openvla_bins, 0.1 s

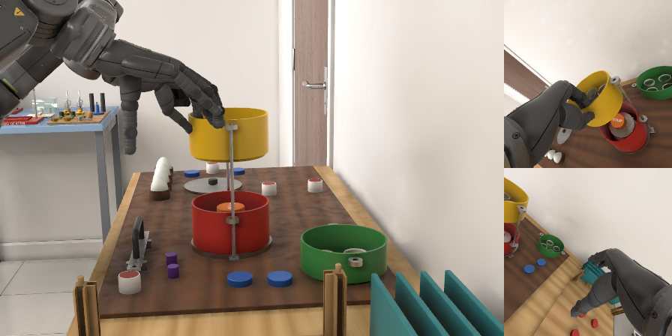R -105 -48 854, 26 92 30, 93 -33 18, 96, tips 15 -12 123, 21 106 124, 4 106 125, -13 107 122, -28 104 102. L -111 -79 1183, 35 84 41, -78 51 -37, 0, tips 15 -41 123, 23 -52 125, 6 -54 125, -10 -43 56, -22 -41 51. Base. Camera 456, -2 -97 -24

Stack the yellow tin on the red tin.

128 128 128 128 128 128 255 128 128 128 128 128 128 128 128 128 128 128 128 128 128 128 128 128 128 128 128 128 0 128 128 128 128 128 128 128 128 128 128 128 128 128 128 128 128 128 128
